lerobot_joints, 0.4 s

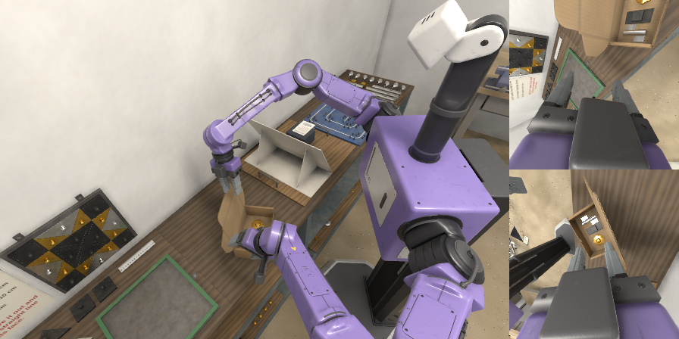R joints 121 17 49 73 -11 -82 -8, 570 -68 288, -10 25 -96, 90 -39 -19, 39. L joints 118 54 56 127 -103 -55 -5, 513 130 249, 56 -26 -78, -78 16 -61, 73. Torso joints 820. Base. Camera 386 493 976, 12 -69 -72, -99 -8 -9
{"right_j1.pos": 121.1, "right_j2.pos": 16.8, "right_j3.pos": 49.0, "right_j4.pos": 72.8, "right_j5.pos": -11.2, "right_j6.pos": -82.3, "right_j7.pos": -8.0, "right_grip.pos": 41, "left_j1.pos": 118.3, "left_j2.pos": 54.4, "left_j3.pos": 56.0, "left_j4.pos": 127.3, "left_j5.pos": -102.8, "left_j6.pos": -55.0, "left_j7.pos": -4.9, "left_grip.pos": 78, "t1.pos": 820.3, "forward.pos": 0.0, "left.pos": 0.0, "turn_left.pos": 0.0}

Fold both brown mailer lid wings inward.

{"right_j1.pos": 111.5, "right_j2.pos": 14.5, "right_j3.pos": 53.9, "right_j4.pos": 53.7, "right_j5.pos": -6.8, "right_j6.pos": -96.7, "right_j7.pos": -27.2, "right_grip.pos": 41, "left_j1.pos": 116.4, "left_j2.pos": 50.1, "left_j3.pos": 54.3, "left_j4.pos": 119.5, "left_j5.pos": -98.1, "left_j6.pos": -43.9, "left_j7.pos": -49.4, "left_grip.pos": 78, "t1.pos": 820.3, "forward.pos": 0.0, "left.pos": 0.0, "turn_left.pos": 0.0}
